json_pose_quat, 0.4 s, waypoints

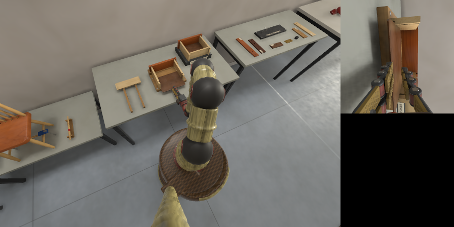R 525 -327 57, 95 -28 -16, 15 -5 99, 17. Base. Camera 23 147 994, 33 -28 -90, -64 -77 0
{"arm": {"position": [0.525, -0.327, 0.057], "rotation": [0.518, 0.610, 0.457, 0.389], "gripper": 0.017}, "base": [0.000, 0.000, 0.000]}

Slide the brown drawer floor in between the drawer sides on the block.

{"arm": {"position": [0.573, -0.341, 0.056]}}
